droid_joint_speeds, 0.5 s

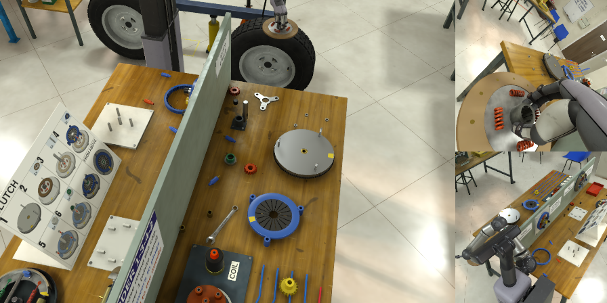R joints 131 13 40 110 92 75 -39, 484 -96 171, 3 -4 -100, 50 -86 5, 25, tips 13 20 104, 20 58 105, 5 57 105, -9 36 47. Torso joints 794. Base. Camera 636 -1670 1244, -15 61 -78, 97 24 0

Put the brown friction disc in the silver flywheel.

[-0.03, -0.01, -0.01, -0.05, 0.00, -0.01, -0.03, 0.87, 0.000, 0.000, 0.000, 0.000, 0.000, 0.000, 0.000, 0.000, 0.000, 0.000, 0.000, 0.000, 0.000, 0.055, 0.011, -0.071]
